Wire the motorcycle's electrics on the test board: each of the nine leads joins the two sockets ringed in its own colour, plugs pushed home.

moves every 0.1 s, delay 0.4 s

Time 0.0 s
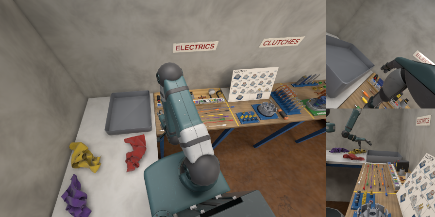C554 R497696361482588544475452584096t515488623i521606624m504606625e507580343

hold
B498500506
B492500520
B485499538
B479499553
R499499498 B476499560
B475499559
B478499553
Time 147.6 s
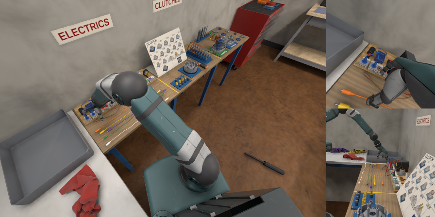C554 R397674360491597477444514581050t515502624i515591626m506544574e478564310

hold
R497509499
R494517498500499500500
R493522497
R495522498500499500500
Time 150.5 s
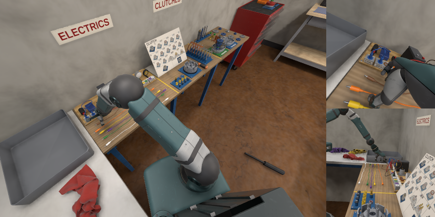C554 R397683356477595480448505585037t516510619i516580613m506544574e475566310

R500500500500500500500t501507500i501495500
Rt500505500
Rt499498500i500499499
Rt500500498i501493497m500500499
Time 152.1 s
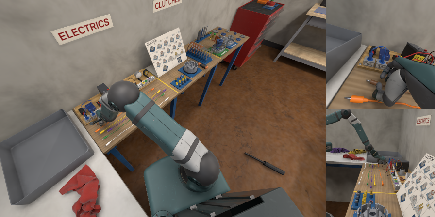C554 R391692357461591483454497589007t517531606i518563607m506543574e470575312

hold
hold
Rt499501501i500498501
Rt500505500i501495500
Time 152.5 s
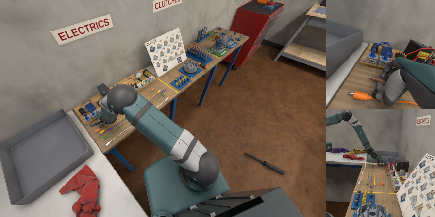C554 R390696356461591483454497589007t518531606i518563607m506544574e468578313

hold
Rt500504500i501495500
Rt499500500i500499500
Rt500506496i501492495m500500498
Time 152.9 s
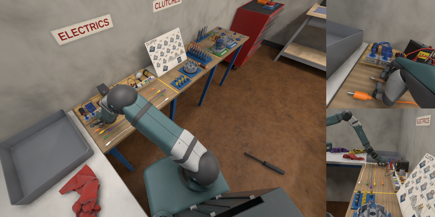C554 R390696356461591483454497589007t518532606i518563608m506544574e468578313

Rt501515492i503485490m500500497
Rt502519488i504481487m500500497
Rt502519489i504482489m500500497
Rm500500497
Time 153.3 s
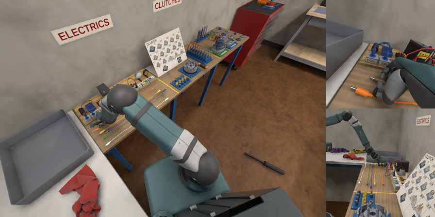C554 R390695356461591483454497589001t518535606i519558608m506543574e468578313

Rt502518490i504483490m500500497
Rt502519488i504482488m500500497
Rm500500497
Rt502520488m500500497
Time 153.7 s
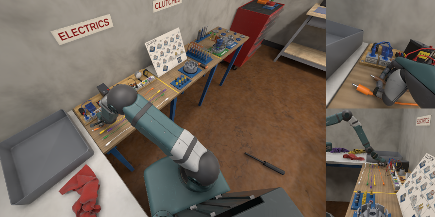C554 R390696356461591483454497589000t518536605i519556607m506544571e468578313

Rm500500497
hold
Ri504481488m500501498
hold
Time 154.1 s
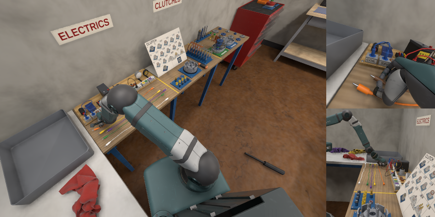C554 R390696356461591483454497589000t519536605i519556607m506544567e468578313

R500495500501499500500
R500483500502498499500
R501471500507493498500t501517490i503483490m500501499
R501466500516485496500t501513492i503487492m500501498
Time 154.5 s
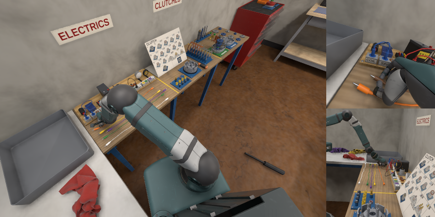C554 R390696357461591483454497589000t519536606i519556607m506544564e468578313

R501467500524479494500t500510495i502490495
R501469500528476492500
R501471500530476491500
R500472499531476491500
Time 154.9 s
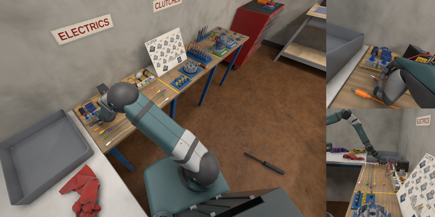C554 R390689357463592486450493586000t519536606i519556608m506545563e471573311

R501474499531477491500m500500501
R502475501532479490500
R504478504533480490500t501511494
R505484509534482490500
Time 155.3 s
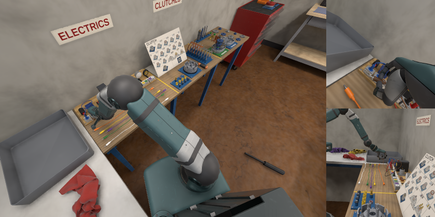C554 R391676358474596513423471557000t518535607i521556608m506546561e475565307

R502492516534484490500t502511494
R495500522533486489500
R488505525529489490500t502513493i500488493
R484507526523492493500t502515491i500486491
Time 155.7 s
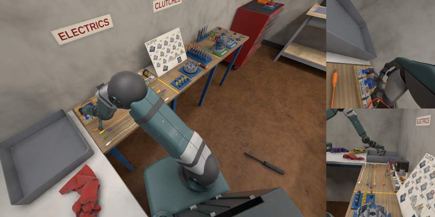C554 R392664360478584550406468512000t518535607i521556608m506546562e478559304

R483506525515496496500t502517490i501485490
R485505522507499498500t502519488i503483488
R490504515t502520487i503482487
R496502506
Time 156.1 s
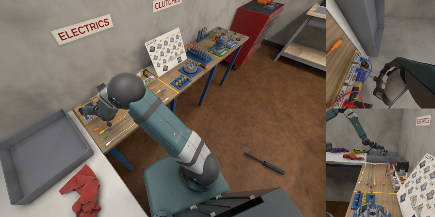C554 R390662369476556579403486480000t518535607i520556608m506546562e476563307

Rt502516490i503485490m500500499
Rt501512493i502489493
R500500500t501510495i502491495
hold
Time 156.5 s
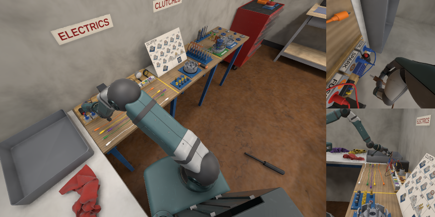C554 R384664379475545586403493476000t519536606i519556608m506546562e472571311

Rm500500501
hold
hold
hold
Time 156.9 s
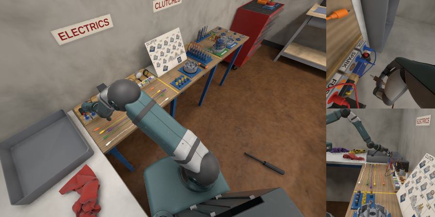C554 R384664379475545586403493476000t519536606i519556608m506546562e472571311

hold
hold
hold
hold
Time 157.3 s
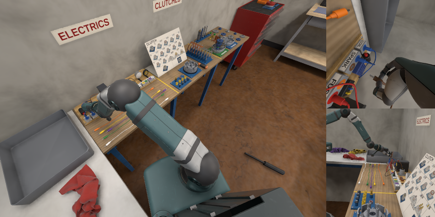C554 R384664379475545586403493476000t519536607i520556609m506546562e472572311

hold
hold
hold
hold
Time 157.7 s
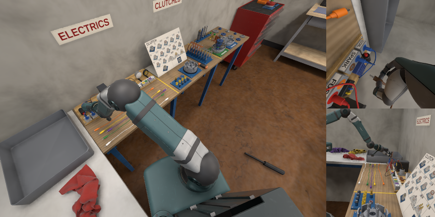C554 R384664379475545586403493476000t519536607i520556609m506546562e472572311

hold
hold
R500508500498501501500
R500517500497501501500
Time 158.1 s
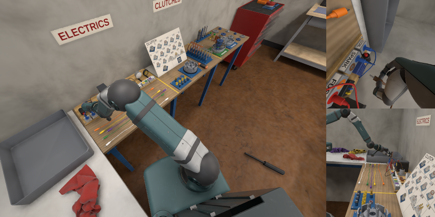C554 R384664379475545586403493476000t519536607i520556609m506546562e472572311

R500523500496502502500
R500524500496502502500
R501520500496502502500
R501515500t500510495i501490494
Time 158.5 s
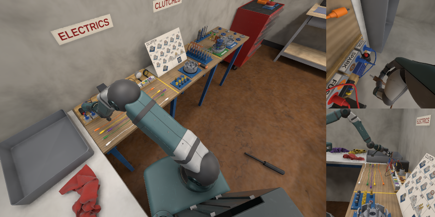C554 R384665379475546585403492476000t519536607i520556609m506546562e471572311

R501509499t500512493i501488492
R500504499500500500500t501515492i502486491
Rt501517490i501484489
Rt502518489i502482488
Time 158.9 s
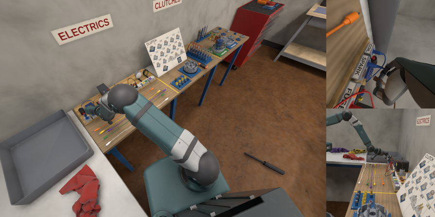C554 R384675379476551583403488479000t519536607i520556609m506546562e469579313

Rt502520487i504481486
Rt503521486i505480485
hold
hold
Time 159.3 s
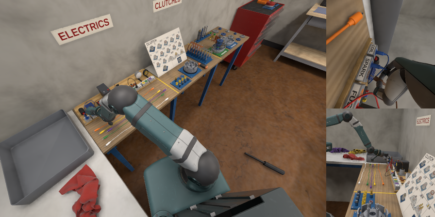C554 R384677380476551583403487480000t518536606i518556608m506546562e468580314

hold
hold
hold
hold
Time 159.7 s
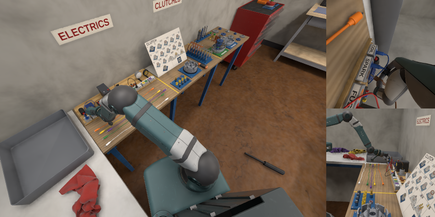C554 R384677379476551583403487480000t518537606i518556608m506546562e468580314

hold
hold
hold
hold
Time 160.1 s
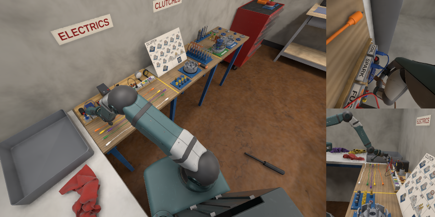C554 R384677379476551583403487480000t519537606i518556608m506546562e468580314

hold
hold
hold
R500501499501498494500
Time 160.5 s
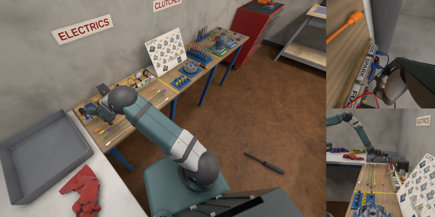C554 R384677379476551583403487480000t519537606i518556608m506546562e468580314

R500502500502496489500
R500504500502497491500
R501507499
R501506499
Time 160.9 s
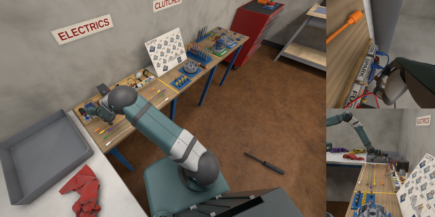C554 R384677379476551583403487480000t519537606i518556608m506546562e468580314

R500504499
hold
hold
hold
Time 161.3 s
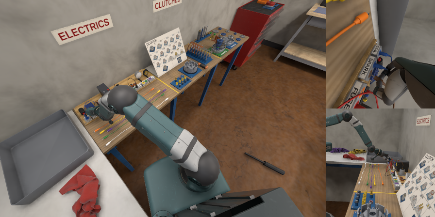C554 R384679380479552583403498476000t519537606i518556608m506546562e468580313

R501502497496501499500t501519488i504481487
R501501494493502498500t501517489i504482488
R501501493492502498500t502517490i504483489
R501501493491503498500t502516490
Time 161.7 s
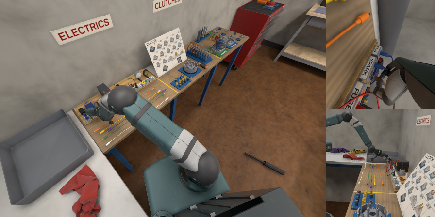C554 R384679380479552583403498477000t519537606i518556608m506546562e468580314

R501501494490503497500i504483489
R501502496491503498500t502516490
R501503497495502499500
R501504497t502516491i504483489
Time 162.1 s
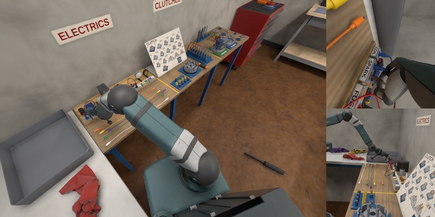C554 R384679378482559579402498479000t518537606i518557609m506546562e469578313

R501505497
R501505497
R501504498
hold
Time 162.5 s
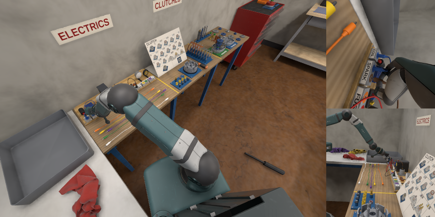C554 R384680377487568572401498484000t517536607i518557609m506546562e469577312

hold
R500500500500500500500
hold
hold
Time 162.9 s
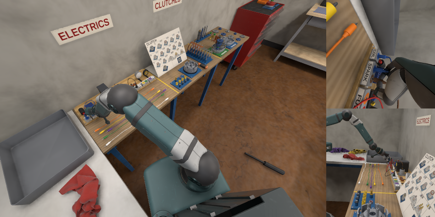C554 R384681377487568572401498484000t517536607i518557610m506546562e469578313

hold
hold
hold
hold
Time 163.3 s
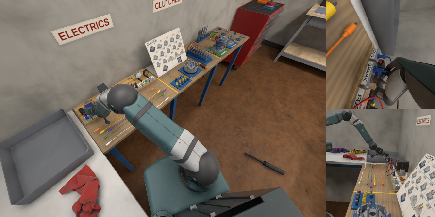C554 R384680377487568572401498484000t517536607i518557610m506546562e469578313

hold
Rt502515491i503484489
Rt502510494i503490493m500499503
Rt501501499i501500497m500498507
Rt500495499i499505498m500497509
Rt499494500i497506499m500499508
Rt500493500i498506499m500500506
Rt500497500i498504499
R500499500i498502499
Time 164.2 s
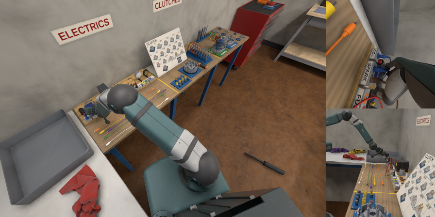C554 R384680377487568572401498484000t518536607i521558609m506544565e469578313

Rt500501500m500501502
R500497500i499500500
R500493501497502500500
R499490502489508503500
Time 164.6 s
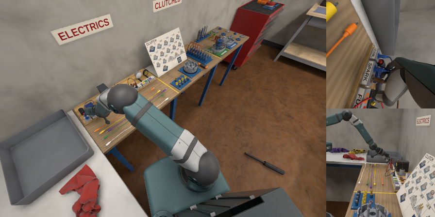C554 R384681377487568572401498484009t518530606i518564607m506543573e469578313

R499489502481514507500i499499500
R500494502476519509500
R500499502474521509500i500498500
R500502501474523509500
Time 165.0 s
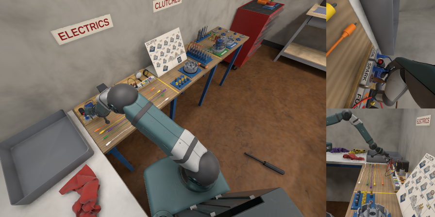C554 R384679377488569571401498485009t518531606i518565607m506544575e469577312

R501502500475523510500
R501502500477522509500
R501502501480519507500
R501502501485515505500
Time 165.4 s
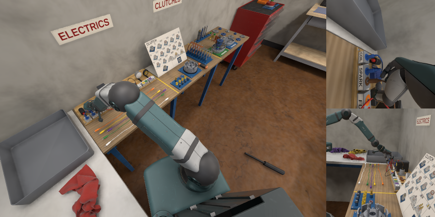C554 R384677377493588547402485514009t518531606i518565607m506544575e471576313

R501502500489511504500
R500502500494506502500
Rm500499500
hold
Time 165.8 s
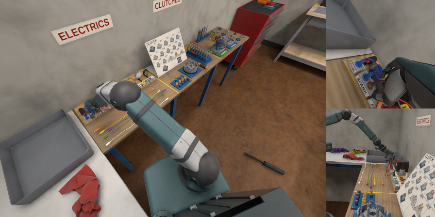C554 R384678376491598517415484549008t518531606i518564607m506544575e471577315

hold
Rm500500501
hold
hold
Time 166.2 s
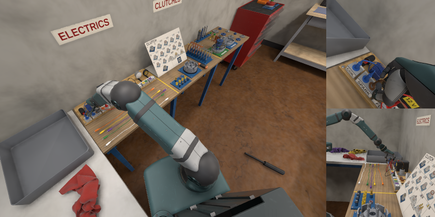C554 R384679376489599508421487560008t518531606i518563607m506543574e471577315

R501501501t500505500i501496500
R502501502
Ri501496500
Ri500496500
Rt500496500i500496500
Rt500496500i500496501
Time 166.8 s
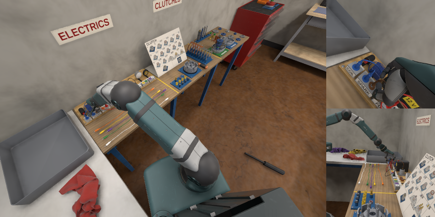C554 R385679376489599508421486560005t518533606i518562607m506543574e471577315

Ri500495500
Rt500503499i500498499m500501500
Rt501514494i502490493m500500498
Rt503523487i505482486m500500497
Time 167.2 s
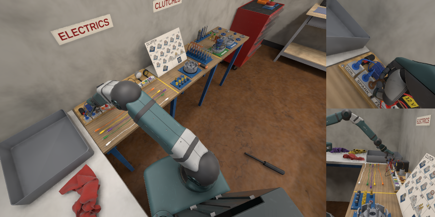C554 R385679377490599509421486560001t518534606i519557608m506543574e471577316

Rt504528480i506475478m500500497
Rt504528480m500500497
Rm500500497
Rt504528479i507474477m500500497
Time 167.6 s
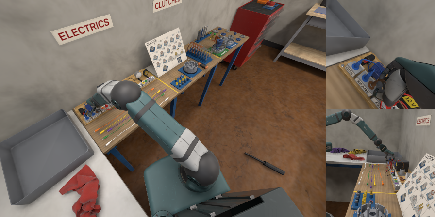C554 R385679377490599509421487560000t518534606i519556608m506544573e471577316

Rt504529479i507473477m500500497
hold
R499501500t504529478i507472476m500500497
R499502499
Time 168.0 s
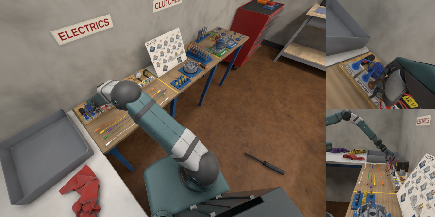C554 R385679377490599508421487560000t518535606i519556609m507544569e471577316

R499504499
R500507499i507471475m500501498
R501510499
R502512499
